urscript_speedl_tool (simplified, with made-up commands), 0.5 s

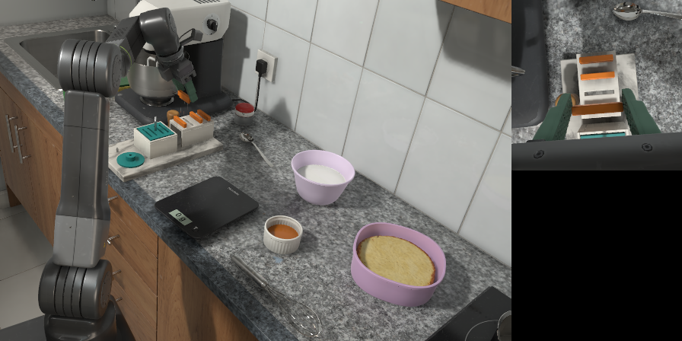R -124 635 1339, 31 91 27, 65 1 -76, 55. Base. Camera 808, 6 55 84, 99 -11 0

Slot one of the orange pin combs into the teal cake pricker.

speedl(in_tool([-0.118, 0.000, -0.040, 0.00, 0.00, 0.00]), a=5)
rq_move(141)
set_base([0.000, 0.000, 0.000])
